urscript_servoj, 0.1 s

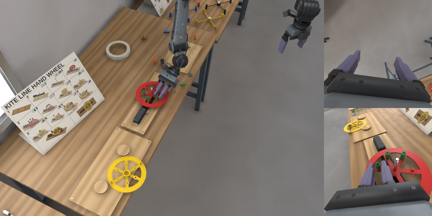R joints 14 36 -89 32 26 -44 -49, 329 -627 864, 45 -73 -51, -85 -53 1, 21. L joints 16 -10 -31 84 0 -103 32, 463 -19 1117, 0 0 -100, 0 100 0, 94. Torso joints 741. Base. Camera 1260 -938 2097, -55 20 -81, 34 94 0
servoj([0.2512, 0.6272, -1.5611, 0.5619, 0.4523, -0.7615, -0.8623]) # right
rq_move(197) # right
servoj([0.2842, -0.1735, -0.5355, 1.4692, 0.0028, -1.8008, 0.5574]) # left
rq_move(0) # left
set_torso([0.741])
set_base([0.000, 0.000, 0.0000])

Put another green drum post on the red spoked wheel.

servoj([0.2486, 0.6612, -1.5579, 0.6231, 0.4669, -0.7852, -0.8827]) # right
rq_move(183) # right
servoj([0.2844, -0.1743, -0.5360, 1.4680, 0.0031, -1.8000, 0.5579]) # left
set_base([0.000, 0.000, 0.0003])
